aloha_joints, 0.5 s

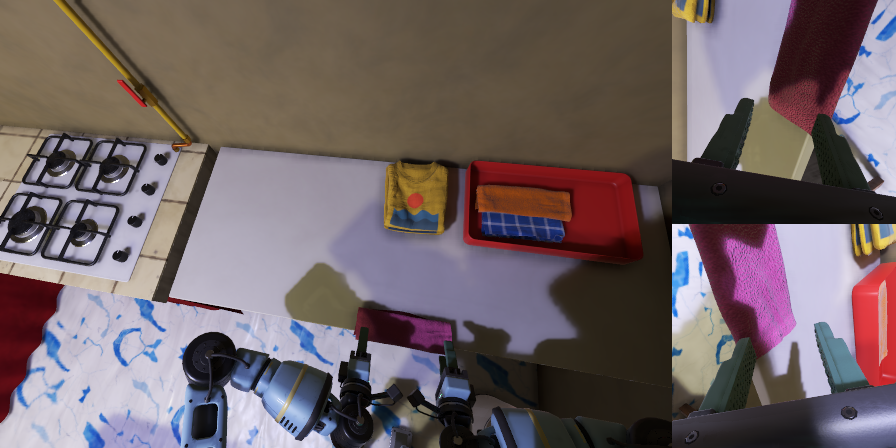R joints 102 35 -108 137 9 -98 17, 450 -121 63, 80 1 -60, 60 -2 80, 50. L joints 106 26 -111 132 14 -99 21, 454 80 61, 80 -1 -60, -60 1 -80, 50. Torso joints 385. Base. Camera 455 60 898, 34 15 -93, 14 -98 -11
[1.845, 0.452, -1.931, 2.308, 0.240, -1.730, 0.363, 0.45, 1.782, 0.612, -1.886, 2.389, 0.164, -1.703, 0.298, 0.46, 0.385, 0.000, 0.000, 0.000]

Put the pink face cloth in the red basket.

[1.701, 0.388, -2.150, 2.235, -0.214, -1.878, 0.465, 0.45, 1.625, 0.570, -2.097, 2.314, -0.343, -1.818, 0.388, 0.46, 0.386, 0.000, 0.000, 0.000]
